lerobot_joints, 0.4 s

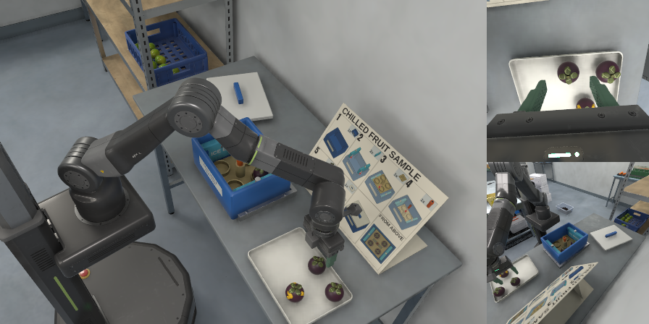R joints 50 58 52 4 67 -43, 457 -546 107, 8 -1 -100, -13 -99 0, 70. Torso joints 450. Base. Camera -70 -905 1130, 40 54 -74, 80 -60 0
{"j1.pos": 49.6, "j2.pos": 57.6, "j3.pos": 52.1, "j4.pos": 3.7, "j5.pos": 66.8, "j6.pos": -43.4, "grip.pos": 64, "t1.pos": 450.1, "forward.pos": 0.0, "left.pos": 0.0, "turn_left.pos": 0.0}

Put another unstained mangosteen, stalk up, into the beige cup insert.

{"j1.pos": 49.6, "j2.pos": 58.7, "j3.pos": 52.4, "j4.pos": 3.7, "j5.pos": 65.3, "j6.pos": -43.5, "grip.pos": 64, "t1.pos": 450.0, "forward.pos": 0.0, "left.pos": -0.1, "turn_left.pos": 0.0}
